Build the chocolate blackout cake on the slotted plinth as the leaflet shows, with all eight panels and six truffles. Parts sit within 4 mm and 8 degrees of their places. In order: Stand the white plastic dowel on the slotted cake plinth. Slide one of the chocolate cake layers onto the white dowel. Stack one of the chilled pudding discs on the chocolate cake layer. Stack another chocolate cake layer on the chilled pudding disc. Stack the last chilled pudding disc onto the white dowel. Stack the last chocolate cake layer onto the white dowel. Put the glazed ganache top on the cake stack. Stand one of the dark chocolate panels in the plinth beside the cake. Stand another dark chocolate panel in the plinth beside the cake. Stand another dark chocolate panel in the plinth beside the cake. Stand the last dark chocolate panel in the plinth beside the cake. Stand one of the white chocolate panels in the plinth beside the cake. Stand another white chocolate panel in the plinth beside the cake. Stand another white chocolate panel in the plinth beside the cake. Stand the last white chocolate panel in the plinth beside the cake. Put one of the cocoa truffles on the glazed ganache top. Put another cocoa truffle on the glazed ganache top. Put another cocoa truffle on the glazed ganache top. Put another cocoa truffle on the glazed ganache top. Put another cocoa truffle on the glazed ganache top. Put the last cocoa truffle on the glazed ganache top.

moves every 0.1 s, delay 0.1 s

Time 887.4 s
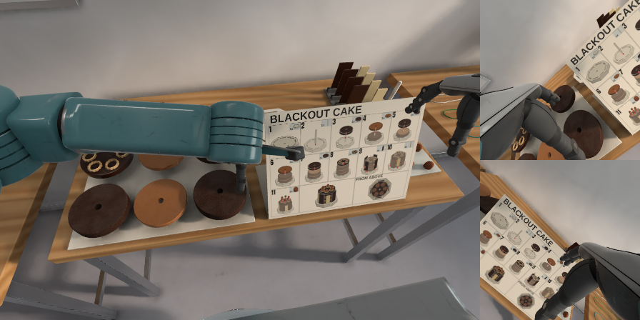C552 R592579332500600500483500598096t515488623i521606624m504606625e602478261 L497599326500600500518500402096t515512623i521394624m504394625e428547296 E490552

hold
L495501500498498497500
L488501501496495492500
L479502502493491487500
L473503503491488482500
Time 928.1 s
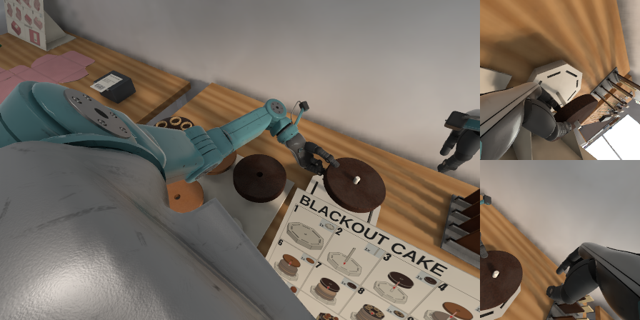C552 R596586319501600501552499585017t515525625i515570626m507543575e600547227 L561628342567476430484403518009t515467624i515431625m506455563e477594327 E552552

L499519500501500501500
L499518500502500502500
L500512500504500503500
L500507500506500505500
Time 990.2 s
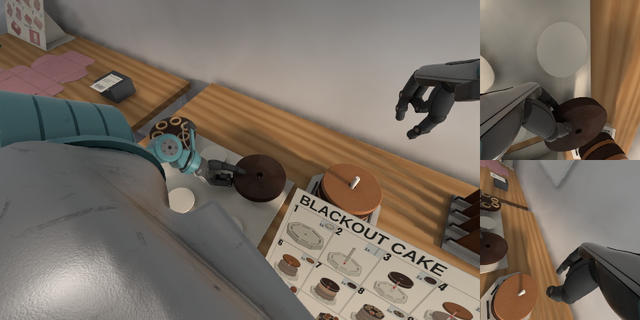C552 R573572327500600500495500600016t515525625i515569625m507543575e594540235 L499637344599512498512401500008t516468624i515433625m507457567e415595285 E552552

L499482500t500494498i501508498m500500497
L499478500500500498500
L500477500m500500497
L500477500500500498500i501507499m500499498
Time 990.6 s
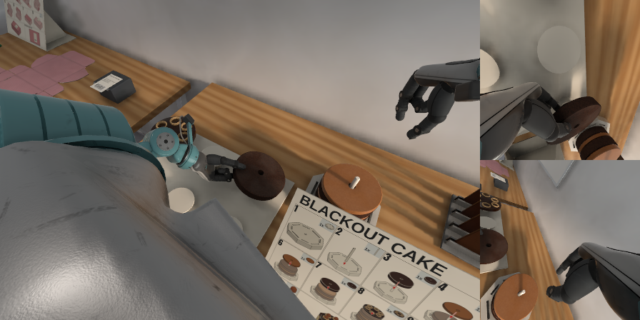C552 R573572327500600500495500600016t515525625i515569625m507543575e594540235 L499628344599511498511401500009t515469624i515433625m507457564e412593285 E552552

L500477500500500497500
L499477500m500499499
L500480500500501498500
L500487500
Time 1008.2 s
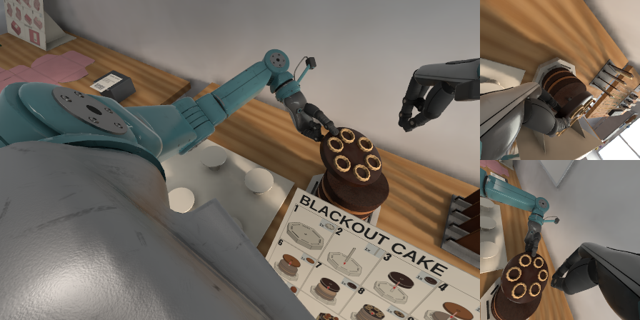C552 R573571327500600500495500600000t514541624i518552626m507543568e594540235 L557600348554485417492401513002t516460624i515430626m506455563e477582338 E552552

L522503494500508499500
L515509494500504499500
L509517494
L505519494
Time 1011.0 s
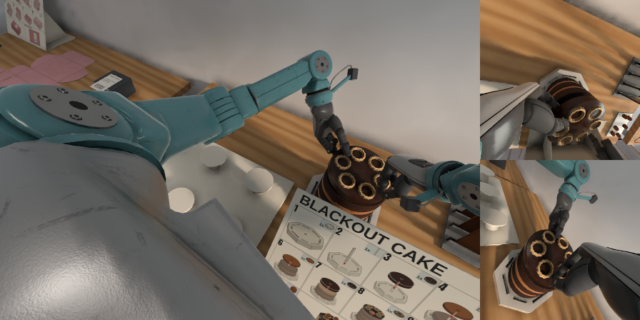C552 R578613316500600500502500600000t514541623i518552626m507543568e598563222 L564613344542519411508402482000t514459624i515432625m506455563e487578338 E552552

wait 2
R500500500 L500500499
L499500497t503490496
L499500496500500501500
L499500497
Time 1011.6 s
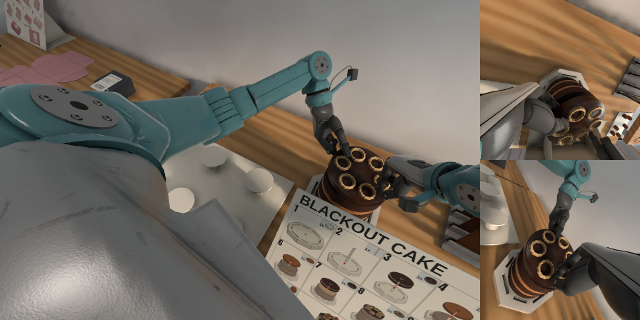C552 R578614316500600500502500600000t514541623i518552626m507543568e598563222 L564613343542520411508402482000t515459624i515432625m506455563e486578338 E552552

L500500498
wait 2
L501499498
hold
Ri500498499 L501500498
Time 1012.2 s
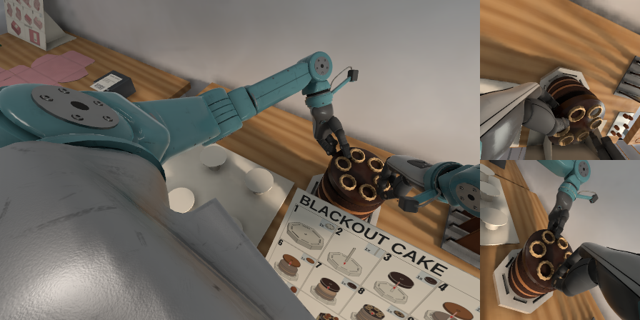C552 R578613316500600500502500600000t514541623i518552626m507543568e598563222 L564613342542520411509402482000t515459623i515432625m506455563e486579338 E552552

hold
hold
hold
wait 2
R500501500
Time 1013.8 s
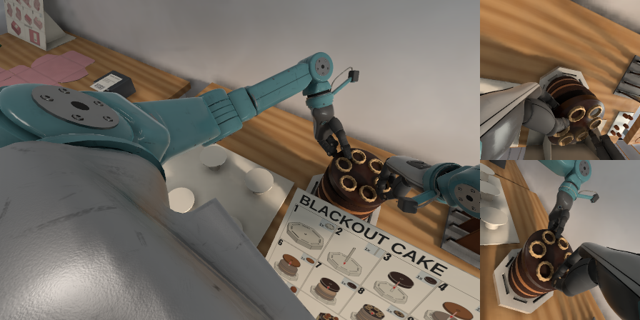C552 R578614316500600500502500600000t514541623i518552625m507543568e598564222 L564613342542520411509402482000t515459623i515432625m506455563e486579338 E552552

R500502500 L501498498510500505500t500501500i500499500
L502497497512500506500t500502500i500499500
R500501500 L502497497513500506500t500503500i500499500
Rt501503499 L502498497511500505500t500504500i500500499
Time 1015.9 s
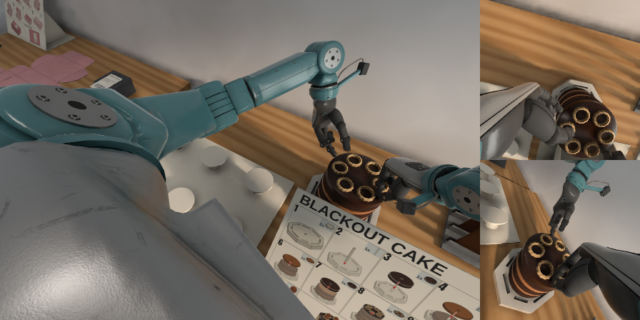C552 R578615316500600500502500600000t514541623i518552625m507543568e598564222 L562613347538545419519411459021t515478624i516426625m506457574e484576341 E552552

R500488500t500498500i499502500m500500501 L497491508
R500474501t500489501i499511502m500500504 L493482515
R500458501t500483501i498518501m500500506 L488476521
R500449501i498515500 L486476522
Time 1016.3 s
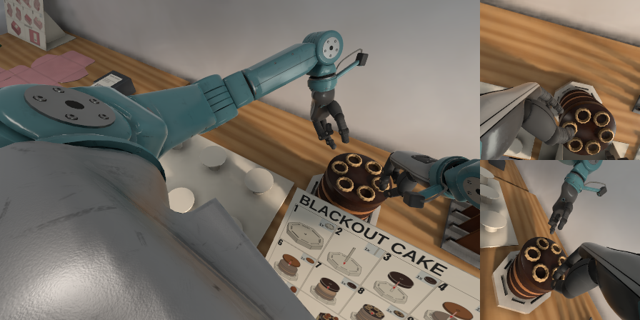C552 R578605316500600500502500600004t514533624i517561627m507543572e599560222 L559606353538545419519411459020t515478624i516428626m506457574e483572343 E552552

R500444501t500492500i498508499 L489483517502502500500
R500447500i499502499e505468505 L492491511505504501500
R500457500t501500500e503473504 L492496509511508501500
R500468500i500499500 L490496509516511501500
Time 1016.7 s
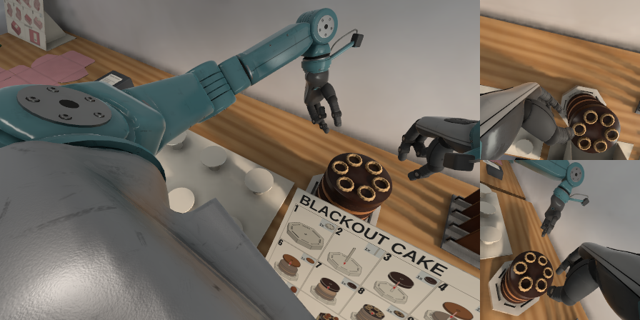C552 R578584316500600500502500600016t514525624i516569626m507543574e601548224 L555602359533552421517414451020t515478624i516428626m506457574e482568345 E552552

R500483500t500501500 L486498510520514502500
R500494500 L484500511522517502500
L483502511522518503500
Rt500501501i499500500 L483502510521518504500
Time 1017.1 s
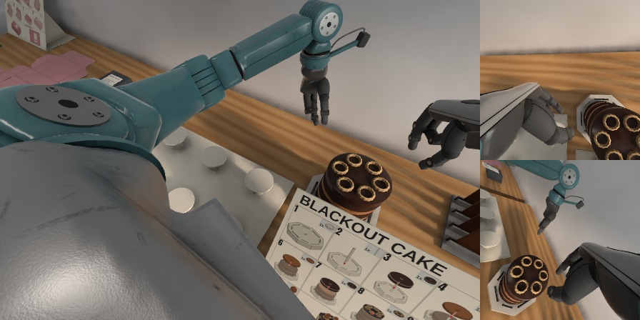C552 R578580316500600500502500600015t515525624i516568626m507543574e601546225 L547602364514575435505434425020t515478624i516428626m506457574e476567348 E552552

L483502510521518505500e484493506
L483503510521519506500e484492506
L483503510520519507500
L483503510520519508500
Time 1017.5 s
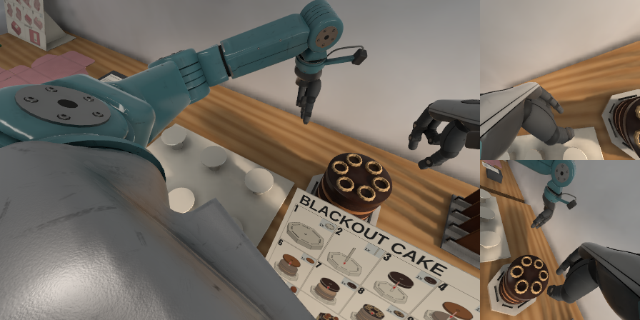C552 R578580316500600500502500600015t515526625i515568626m507543574e601546225 L538604370490593464484463409020t515478624i516428626m506457574e469564350 E552552

L483503509520519508500
L483504509519519509500
L482505509519519510500
L482505509518518510500
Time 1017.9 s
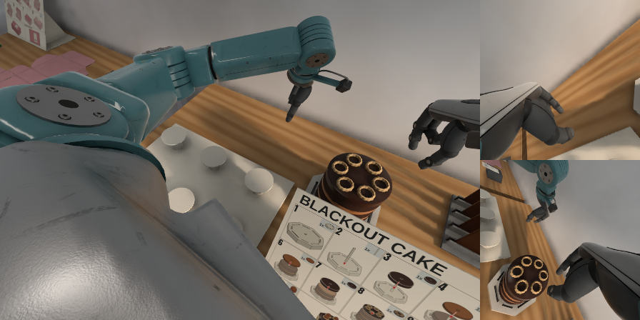C552 R578580316500600500502500600014t515526625i515568626m507543574e601546225 L531606374473596493464483408020t515478624i516428626m506457574e462563350 E552552

L482505509518518510500
L483504508517517511500
L486504506514514509500
L490503505510510507500
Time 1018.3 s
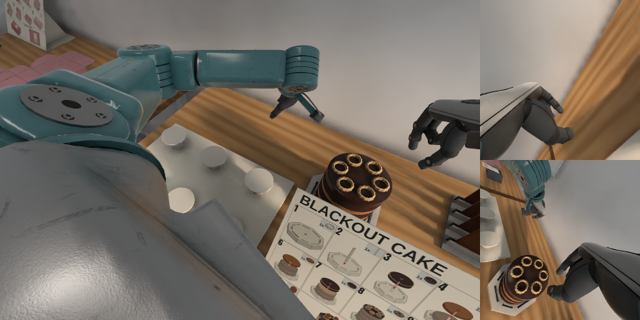C552 R578580316500600500502500600014t515526625i515568626m507543574e601546225 L523607379461588526443498418020t515478624i516428626m506457574e455561350 E552552

L495502503505505504500
hold
L500500500500500500500
L500500500
B500499501
B500497506
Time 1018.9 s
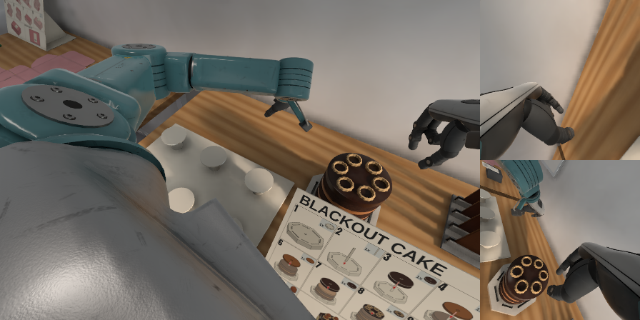C552 R578580316500600500502500600014t515526625i515568626m507543574e601546225 L522607380460587529440499420020t515478624i516428626m506457574e454561350 E552552

B500493514
B499487525
B499482535
B499477545
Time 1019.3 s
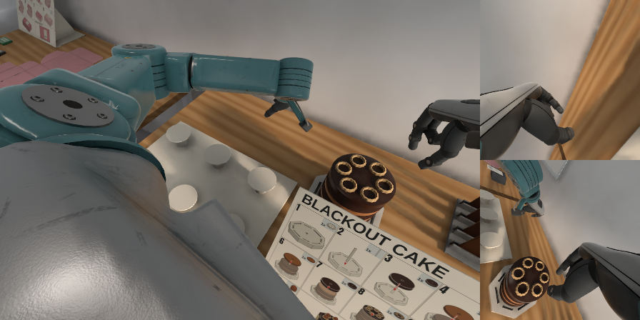C552 R578580316500600500502500600014t515526625i515568626m507543574e602546225 L522608380460587529440499420020t515478624i516428626m506457574e453561348 E552552

B499473553
B499469561
B500466567
B500463572
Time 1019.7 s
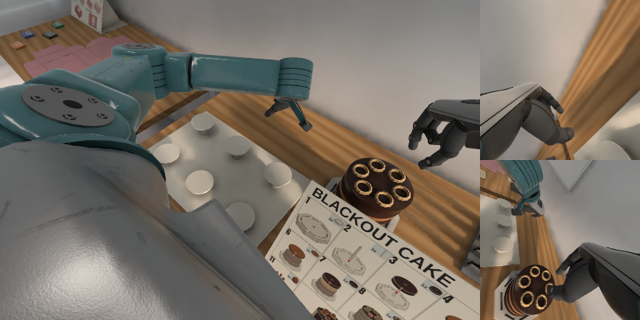C552 R578580316500600500502500600014t515526625i515568626m507543574e602546226 L522608380460587529440499420020t515478624i516428626m506457574e452561347 E552552

B500461576
B500460579
B500460579
B500460579
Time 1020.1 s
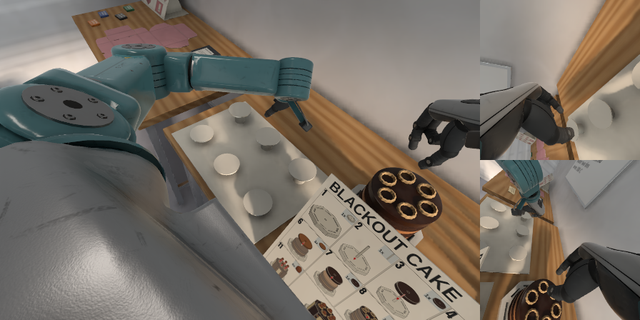C552 R578580316500600500502500600014t515526625i515568626m507543574e601546225 L522607380460587529440500420020t515478624i516428626m506457574e454561350 E552552

B500461577
B500463574
B500465569
B500468563
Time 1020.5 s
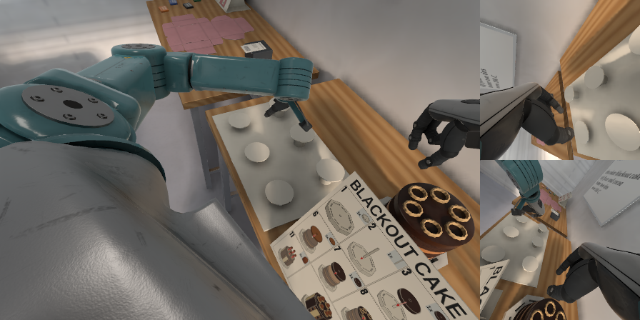C552 R578580316500600500502500600014t515526625i515568626m507543574e602546226 L522607380460587529440500420020t515478624i516428626m506457574e452561348 E552552

B499472556
B499476548
B499480539
B499485529
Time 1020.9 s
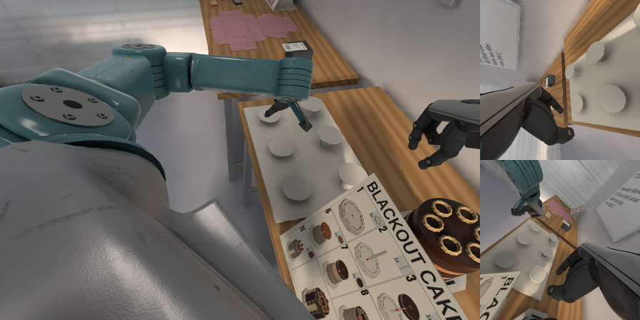C552 R578580316500600500502500600014t515526625i515568626m507543574e602546226 L522607380460587529440500420020t515478624i516428626m506457574e453561349 E552552

B500491519
B500496509
hold
hold
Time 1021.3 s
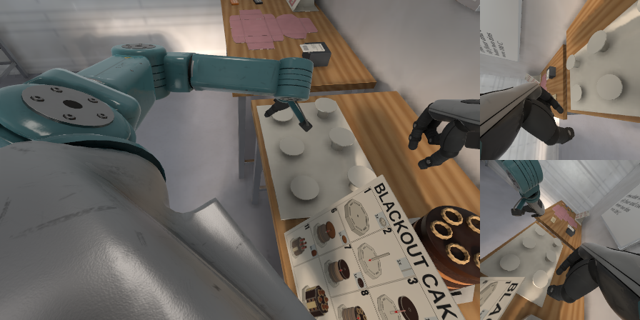C552 R578580316500600500502500600014t515526625i515568626m507543574e601546225 L522608380460587529440499420020t515478624i516428626m506457574e454561350 E552552

hold
hold
hold
hold
E490500
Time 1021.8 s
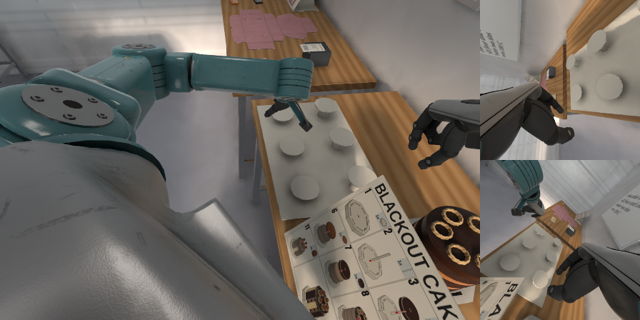C552 R578580317500600500502500600014t515526625i515568626m507543574e601546225 L522608380460587529440499420020t515478624i516428626m506457574e454561350 E552552

E467500
E437500
E405500
E378500
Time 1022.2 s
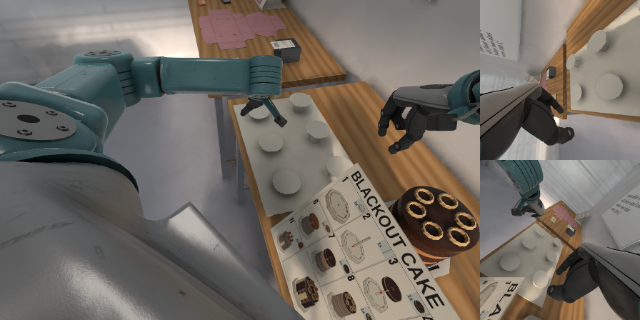C552 R558580332500600500480500598014t515526625i515568626m507543574e600546247 L489608381454587520459499409020t515478624i516428626m506457574e429561337 E539552

E358500
E346500
E344500
E351500
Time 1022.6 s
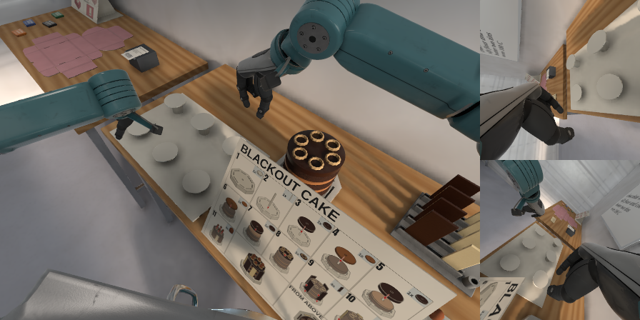C552 R486580347500600500426500567014t515526625i515568626m507543574e570546304 L402608345451587488522499402020t515478624i516428626m506457574e379561274 E502552

E368500
E393500
E424500
hold
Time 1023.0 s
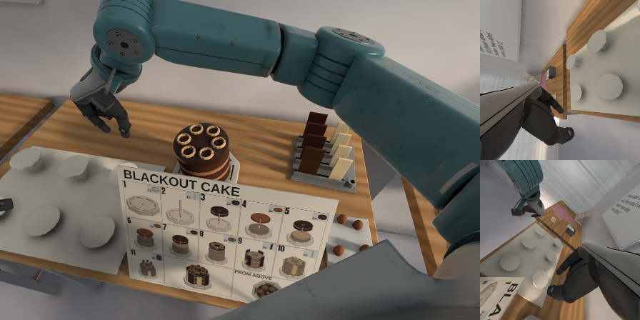C552 R431580326500600500402500522014t515526625i515568626m507543574e526546330 L358608283463587466567499426020t515478624i516428626m506457574e374561210 E473552

hold
hold
hold
hold
hold
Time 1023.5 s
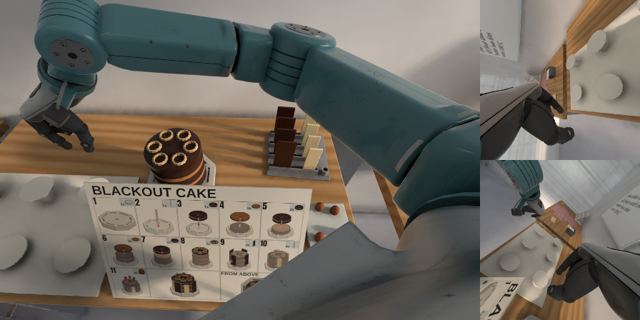C552 R425580321500600500401500515014t515526625i515568626m507543574e519546331 L355608274466587464572499430020t515478624i516428626m506457574e375561202 E469552

hold
R510503507t500497500i500503500
R521506515501500500500t500491500i500509500
R532509523502500500500t500486500i500514500
R539511527503499500500t500483500i500517500
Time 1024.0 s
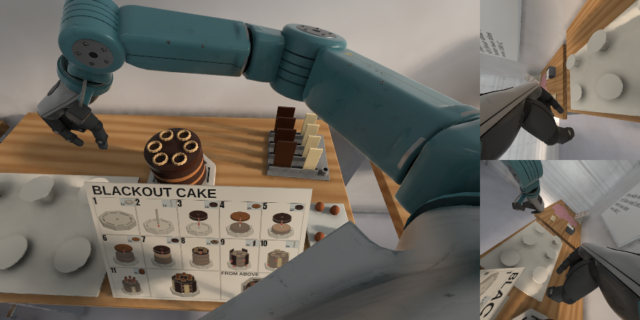C552 R433582326500600502401500515026t515519625i515576626m507543574e527548334 L355608274466587464572499430020t515478624i516428626m506457574e375561202 E469552

R543512529503499499500
R543512530502499499500
R543512531502499499500e544503504
R543513531503499499500e544501502
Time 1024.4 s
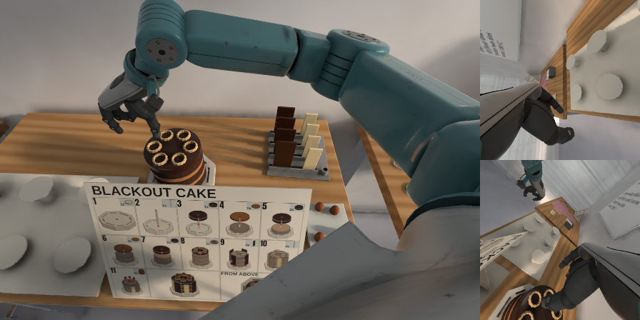C552 R453588341501600506401500514044t515507625i515588626m507543574e546551337 L355608274466587464572499430020t515478624i516428626m506457574e375561202 E469552

R544513530503500499500i500499500
R543513530502500499500
R543512531502499500500
R543512531503499499500
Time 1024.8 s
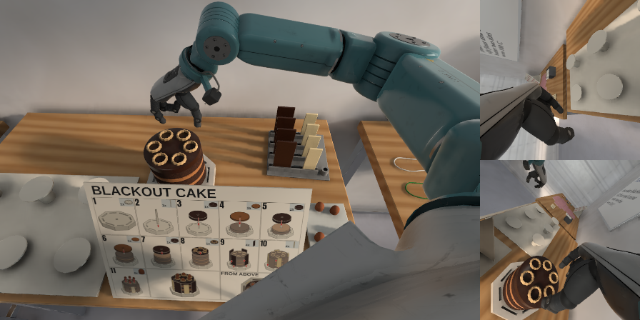C552 R472593354501599510401499513044t515506625i515587626m507543574e564552336 L355607274466587464572499430020t515478624i516428626m506457574e375561202 E469552

R543512530503500499500
R543512530503500499500
R544513530502499500500
R544513531502499500500e527496490
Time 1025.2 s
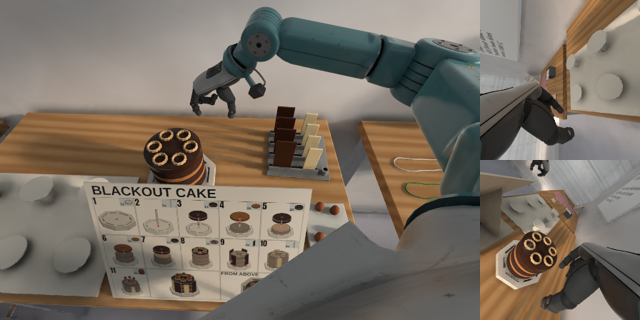C552 R488597365501599514401500512044t515506625i515587626m507543574e578552332 L355607274466587464572499430020t515478624i516428626m506457574e375561202 E469552

R543512531503499499500
R543512530503500499500
R543513530503500499500
R543513531503499500500
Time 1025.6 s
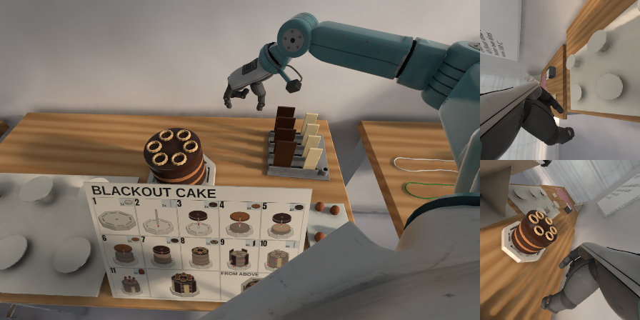C552 R507603378502598518401500512044t515506625i515587626m507543574e587551328 L355607274466587464572499430020t515478624i516428626m506457574e375561202 E469552

R543512530503499500500
R543512530
R542512530503500499500
R540513528503499499500
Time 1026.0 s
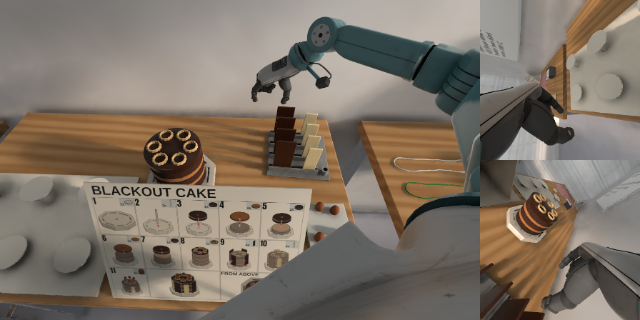C552 R525608391502598521401499511044t515506625i515587626m507543574e590552325 L355607274466587464572499430020t515478624i516428626m506457574e375561202 E469552

R533513523
R524514517502500500500
R515518510
R507519505e495504502
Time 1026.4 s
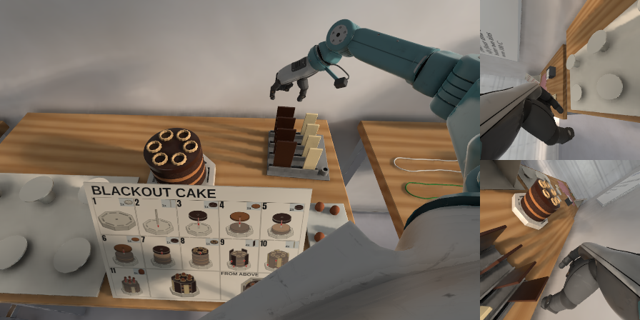C552 R536614399502597524401499510044t515506625i515587626m507543574e589555325 L355607274466587464572499430020t515478624i516428626m506457574e375561202 E469552

R502513502
hold
R500501500
hold
